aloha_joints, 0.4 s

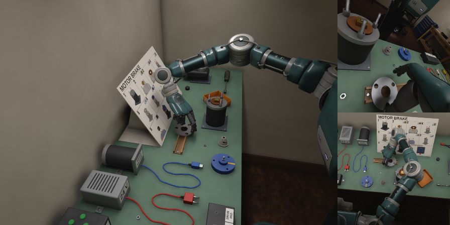R joints 98 33 -116 61 137 -95 -124, 552 -179 52, 0 0 -100, -83 55 0, 96, tips 15 -10 124, 24 104 125, 6 105 125, -10 40 66, -21 39 60. Torso joints 615. Base. Camera 387 578 682, 23 -77 -59, -96 -26 -4
[1.713, 0.571, -2.026, 1.071, 2.400, -1.661, -2.172, 1.00, 0.015, -0.010, 0.124, 0.024, 0.104, 0.125, 0.006, 0.105, 0.125, -0.010, 0.040, 0.066, -0.021, 0.039, 0.060, 0.615, 0.000, 0.000, 0.000]

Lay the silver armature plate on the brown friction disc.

[1.674, 0.560, -2.023, 1.046, 2.382, -1.653, -2.186, 1.00, 0.015, -0.010, 0.124, 0.024, 0.104, 0.125, 0.006, 0.104, 0.125, -0.010, 0.041, 0.065, -0.021, 0.039, 0.060, 0.615, 0.000, 0.000, 0.000]
